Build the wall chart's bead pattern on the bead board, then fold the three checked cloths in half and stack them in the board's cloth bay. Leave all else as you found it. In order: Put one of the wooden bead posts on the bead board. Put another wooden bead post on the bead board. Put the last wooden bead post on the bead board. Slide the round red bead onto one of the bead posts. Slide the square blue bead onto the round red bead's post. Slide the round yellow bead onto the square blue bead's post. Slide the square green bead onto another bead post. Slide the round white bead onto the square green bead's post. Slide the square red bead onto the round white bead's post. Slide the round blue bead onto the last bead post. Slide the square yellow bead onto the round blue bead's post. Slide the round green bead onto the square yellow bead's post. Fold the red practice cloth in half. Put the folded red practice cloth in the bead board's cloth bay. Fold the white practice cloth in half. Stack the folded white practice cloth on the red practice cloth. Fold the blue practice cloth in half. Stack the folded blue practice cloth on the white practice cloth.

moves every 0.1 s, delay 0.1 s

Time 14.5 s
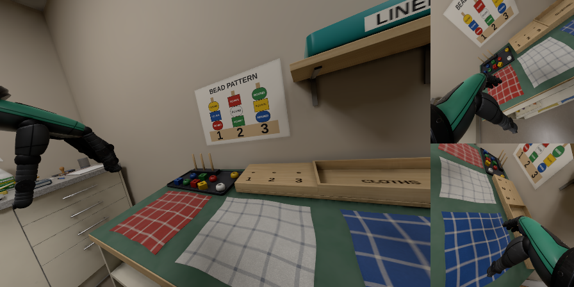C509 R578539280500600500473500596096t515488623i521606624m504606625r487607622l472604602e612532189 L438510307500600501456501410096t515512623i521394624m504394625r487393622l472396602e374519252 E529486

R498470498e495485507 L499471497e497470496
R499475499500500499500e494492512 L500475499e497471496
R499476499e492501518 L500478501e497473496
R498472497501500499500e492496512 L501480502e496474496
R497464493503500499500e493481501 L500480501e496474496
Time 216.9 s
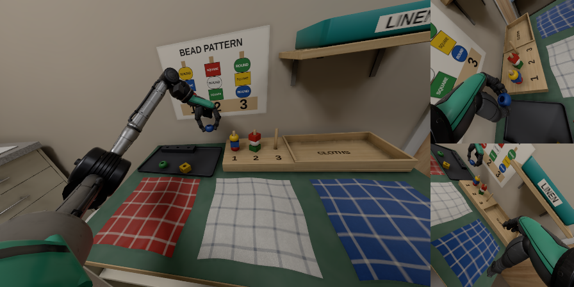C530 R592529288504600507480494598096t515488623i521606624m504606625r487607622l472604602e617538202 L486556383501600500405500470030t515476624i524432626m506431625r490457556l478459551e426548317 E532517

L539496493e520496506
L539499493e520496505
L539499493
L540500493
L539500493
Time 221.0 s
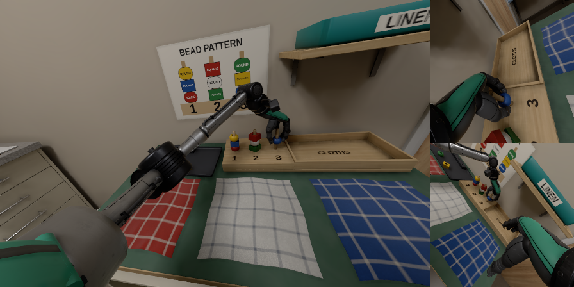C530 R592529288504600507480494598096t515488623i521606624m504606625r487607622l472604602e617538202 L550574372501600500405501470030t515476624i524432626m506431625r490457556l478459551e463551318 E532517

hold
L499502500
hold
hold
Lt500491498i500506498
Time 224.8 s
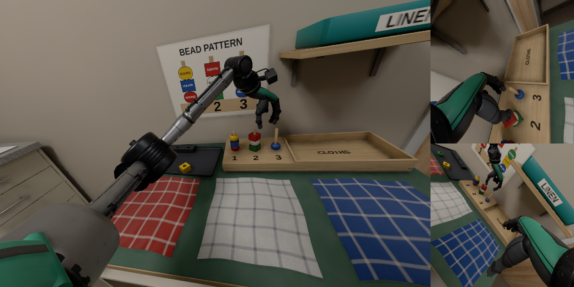C530 R592529288504600507480494598096t515488623i521606624m504606625r487607622l472604602e617538202 L539554372501600500413501450046t515484625i524423626m506423626r490460566l479461560e454545320 E532517

L473500497500484500500
L472500498500484501500
L472499498500483501500
L473499498499483500500
L473500498500484500500
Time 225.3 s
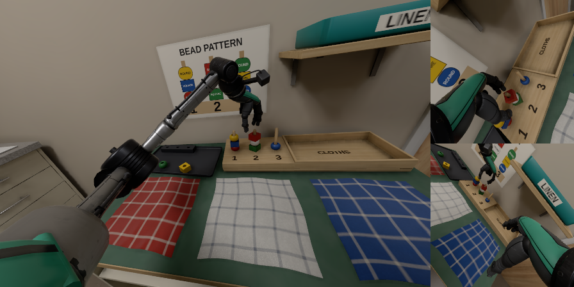C530 R592529288504600507480494598096t515488623i521606624m504606625r487607622l472604602e617538202 L524554370500600500434500425046t515484625i524423626m506423626r490460566l479461560e441548320 E532517

L472500498500484500500
L472500498500484501500
L472499498499483501500
L473499497499483501500
L473500497500483500500
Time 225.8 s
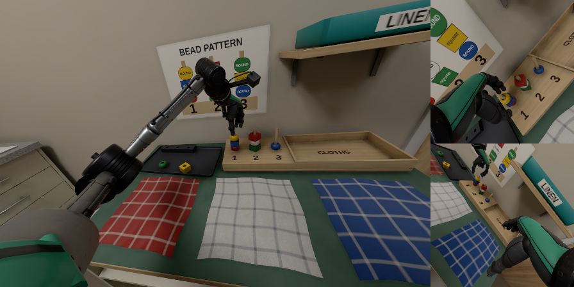C530 R592529287504600507480494598096t515488623i521606624m504606625r487607622l472604602e617538202 L510554369501600500458500409046t515484625i524423626m506423626r490460566l479461560e431548318 E532517

L473500498500484500500
L472500498500484500500e484496495
L472500498499484501500e485495495
L473502498500484501500
L474506498500484501500
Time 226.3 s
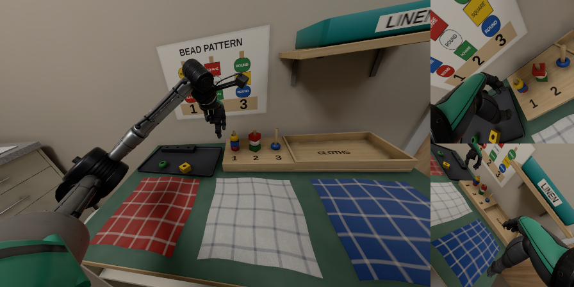C530 R592529288504600507480494598096t515488623i521606624m504606625r487607622l472604602e617538202 L496555368501600500486500401046t515484625i524423626m506423626r490460566l479461560e423548315 E532517

L474511498500483500500
L474513498499483500500
L474514498499483500500
L475514497500484501500
L475514497500484501500
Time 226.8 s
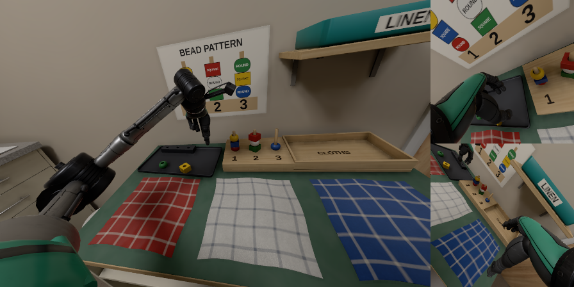C530 R592529288504600507480494598096t515488623i521606624m504606625r487607622l472604602e617538202 L482560367501600500516499401046t515484625i524423626m506423626r490460566l479461560e415549312 E532517

L475514498500483501500
L474515498500483500500
L474515498500484500500
L474514498499484500500
L475513498499484501500
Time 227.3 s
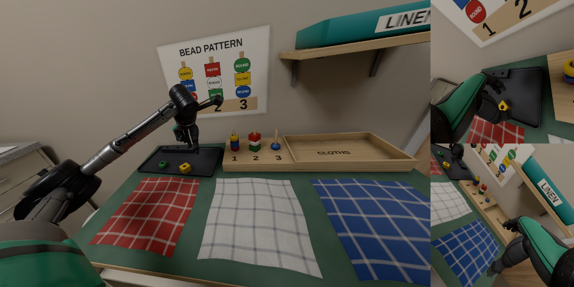C530 R592529288504600507480494598096t515488623i521606624m504606625r487607622l472604602e617538202 L469568366501600500543500410046t515484625i524423626m506423626r490460566l479461560e408549308 E532517

L477513498500484501500
L480512498500486501500
L483510498500489500500
L487507499500492500500
L491504499500494500500
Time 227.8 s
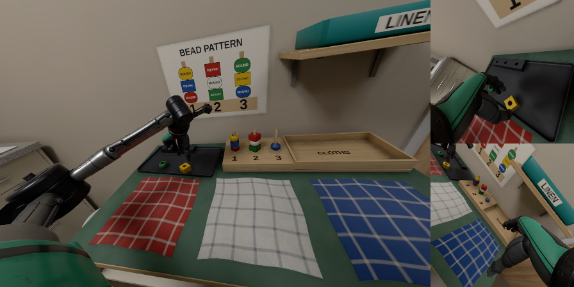C530 R592529288504600507480494598096t515488623i521606624m504606625r487607622l472604602e617538202 L458574365501600500565500424046t515484625i524423626m506423626r490460566l479461560e404549304 E532517

L496502499
hold
hold
hold
L499504500
L499509500
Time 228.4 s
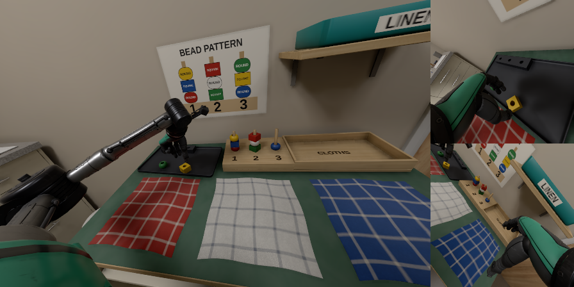C530 R592529288504600507480494598096t515488623i521606624m504606625r487607622l472604602e617538202 L456576365501600500569500427046t515484625i524423626m506423626r490460566l479461560e403549304 E532517

L500515500
L500520500
L500523500e496500497
L500522500
L500517500
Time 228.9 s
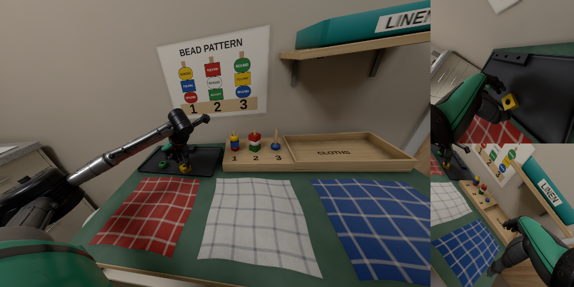C530 R592529288504600507480494598096t515488623i521606624m504606625r487607622l472604602e617538202 L456584365500600500569500427046t515484625i524423626m506423626r490460566l479461560e401550303 E532517

L500512499
L500506499
hold
hold
hold
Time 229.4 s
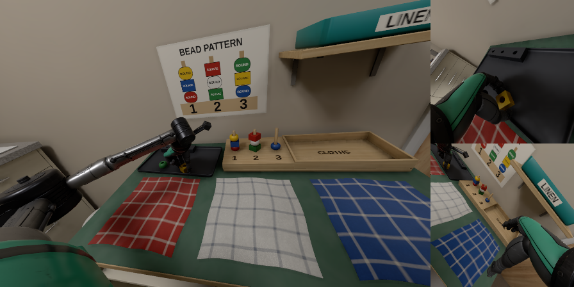C530 R592529288504600507480494598096t515488623i521606624m504606625r487607622l472604602e617538202 L456589365501600500569500427046t515484625i524423626m506423626r490460566l479461560e401550302 E532517

Lt500494500i500506500m500505500
hold
Lt500494500i500507500m500505500
Lt500495500i500507500m500505500
Lt500495500i500507500m500505500
Lt500500499i500502500m500505500
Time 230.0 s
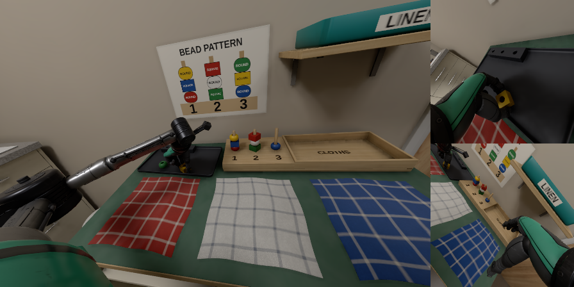C530 R592529288504600507480494598096t515488623i521606624m504606625r487607622l472604602e617538202 L456589365501600500569500427032t515478625i524431626m506430626r490460566l479461560e401550302 E532517

Lt500498499i500504499m500501499
Lt501492499i500505499m500502499r500500499l500500499
Lt501487498i499507499m500503499r500500497l500500497
hold
Li499507498m500504499r500500497l501500497
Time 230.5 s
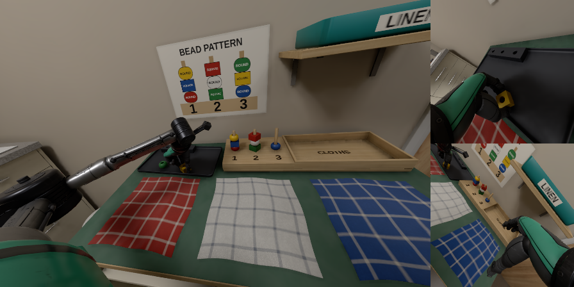C530 R592529288504600507480494598096t515488623i521606624m504606625r487607622l472604602e617538202 L456589365501600500569500427030t515477625i524433626m506431625r490460565l479461559e401550302 E532517

Lr500500497l501499497
Lr500500497
hold
Lr500500497l500500498
hold
hold
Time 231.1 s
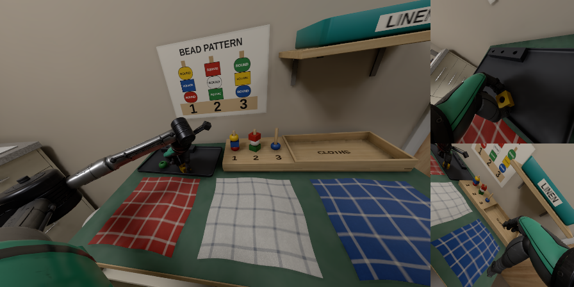C530 R592529287504600507480494598096t515488623i521606624m504606625r487607622l472604602e617538202 L456589365501600500569500427030t514477625i524433626m506431626r491460560l479460554e401550302 E532517

L499495500t502489498r500499498l500499498
L499490500
L500483500
L501479500r499499499l500499499
L503476501500502500500
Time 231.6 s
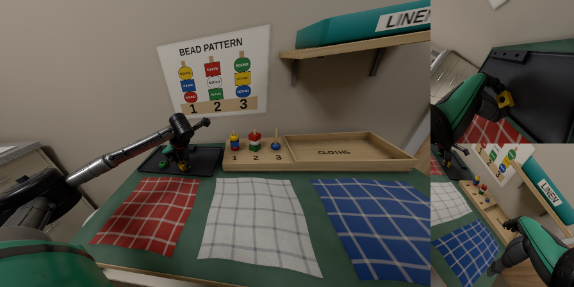C530 R592529287504600507480494598096t515488623i521606624m504606625r487607622l472604602e617538202 L456584365501600500569500427030t515477625i524433626m506431625r491459557l479459551e401550302 E532517

L506476501500505500500
L511480501500510500500r500498499
L514485501500513500500
L516488501500515500500
L516488501500515500500
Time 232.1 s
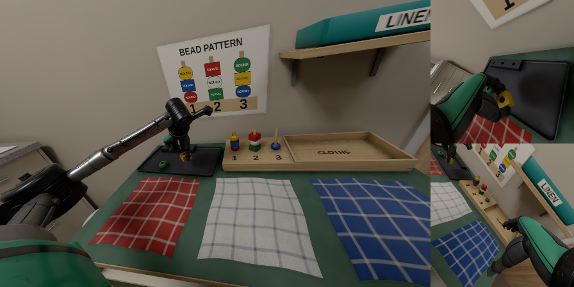C530 R592529288504600507480494598096t515488623i521606624m504606625r487607622l472604602e617538202 L461575366500600500557500418030t515477625i524433626m506431625r490457556l478458551e403549304 E532517

L517488501500515500500
L516488501500514500500
L516488501500515499500
L516488502500515499500
L517488502500515499500
